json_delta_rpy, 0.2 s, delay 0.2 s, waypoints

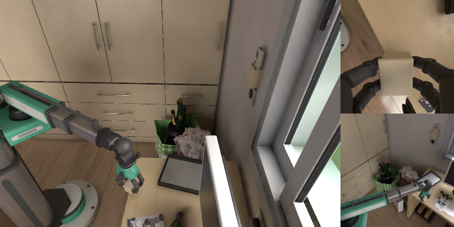R 262 -690 58, 0 0 -100, 38 -92 0, 36, tips 19 -25 147, 18 26 147, -18 27 146, -18 -25 146. Camera 12 -1264 923, 51 60 -61, 75 -66 -2

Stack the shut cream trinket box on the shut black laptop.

{"arm": {"position": {"x": 0.0, "y": 0.0, "z": 10.0}, "rotation": {"roll": -0.2, "pitch": -0.2, "yaw": 0.1}, "grip": 0.17, "thumb": {"thumb_x": 0.0, "thumb_y": 6.5, "thumb_z": -1.5}, "index": {"index_x": 0.0, "index_y": -10.2, "index_z": -2.7}, "middle": {"middle_x": 0.0, "middle_y": -8.4, "middle_z": -2.4}, "ring": {"ring_x": 0.0, "ring_y": 8.2, "ring_z": -2.3}}}
